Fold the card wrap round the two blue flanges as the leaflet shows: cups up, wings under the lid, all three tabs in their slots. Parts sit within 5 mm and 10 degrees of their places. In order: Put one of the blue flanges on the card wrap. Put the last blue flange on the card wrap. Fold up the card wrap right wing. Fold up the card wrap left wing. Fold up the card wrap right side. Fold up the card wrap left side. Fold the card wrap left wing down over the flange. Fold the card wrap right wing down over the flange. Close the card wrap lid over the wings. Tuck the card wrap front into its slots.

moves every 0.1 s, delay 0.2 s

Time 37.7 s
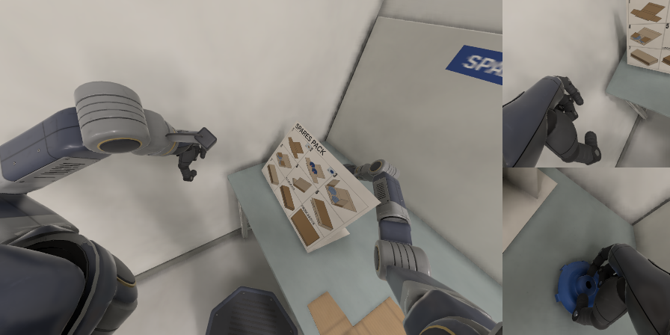C548 R606662371500600501477500597017t517524607i518567608m506545563r490543556l478542551e590613273 L467581322500600500484500401029t516483607i516423608m506456575r490460566l478461560e389555290

R501484496
R503476491500501500500
R510480476500503500500
R516490460500504500500
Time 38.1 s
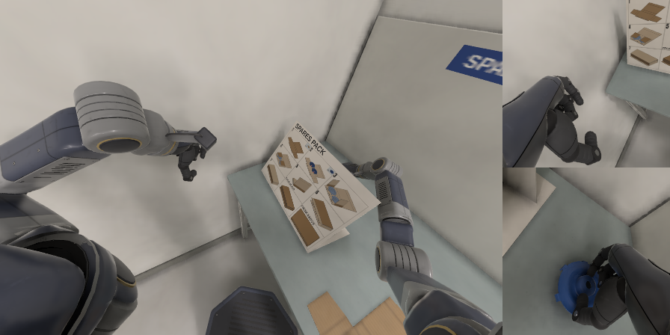C548 R607656369500600500478500598017t517524607i518567608m506545563r490543556l478542551e591614271 L467581322500600500484500401029t516483607i516423608m506456575r490460566l478461560e388555290

R520497451500505500500
R521498449500505500500
R521499449500505501500
R520500449499505501500
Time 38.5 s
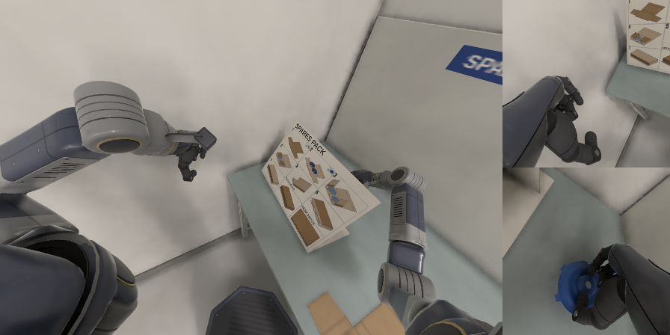C548 R614654353501600501484499599017t517524607i518567608m506545563r490543556l478542551e590620261 L467581322500600500484500401029t516483607i516423608m506456575r490460566l478461560e388555290

R518500449499504500500
R515499448500505500500
R513499446500506500500
R511500446499507500500
